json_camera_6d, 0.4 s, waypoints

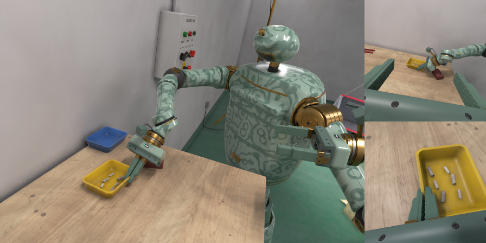R -159 170 743, -49 83 -27, -87 -44 24, 2. L 225 39 562, -95 -14 27, 30 -33 89, 110. Camera 1404, 15 -90 -40
{"right": {"position": [-0.159, 0.170, 0.743], "rotation": [-0.078, -0.355, -0.932, -0.865, -0.440, 0.240], "gripper": 0.002}, "left": {"position": [0.225, 0.039, 0.562], "rotation": [0.033, -0.933, -0.359, 0.304, -0.333, 0.893], "gripper": 0.110}}

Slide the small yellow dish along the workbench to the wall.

{"right": {"position": [-0.248, 0.153, 0.755], "rotation": [-0.082, -0.361, -0.929, -0.859, -0.447, 0.250], "gripper": 0.004}, "left": {"position": [0.224, 0.039, 0.562], "rotation": [0.032, -0.933, -0.359, 0.304, -0.333, 0.892], "gripper": 0.110}}
